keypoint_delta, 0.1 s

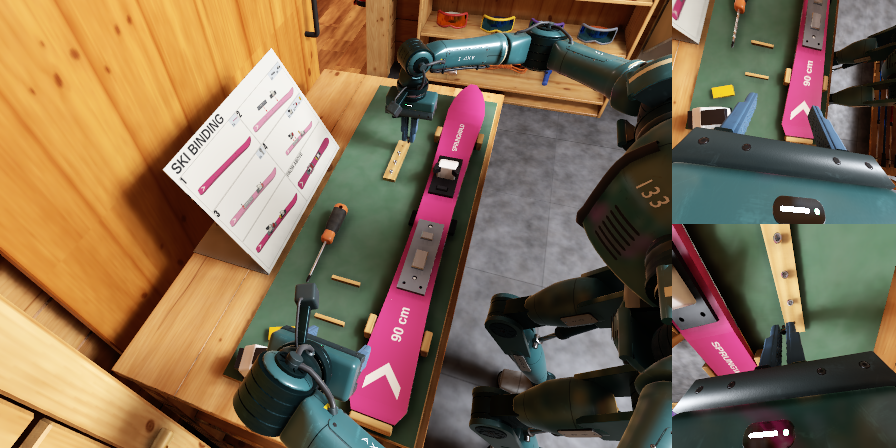R 133 682 829, 0 100 0, -93 0 36, 8. L -38 576 248, 24 79 56, 92 0 -40, 72. Base. Camera 745, -5 77 63, 100 7 0

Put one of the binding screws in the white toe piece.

R531487469496499501505500498 L500500500 B500500500
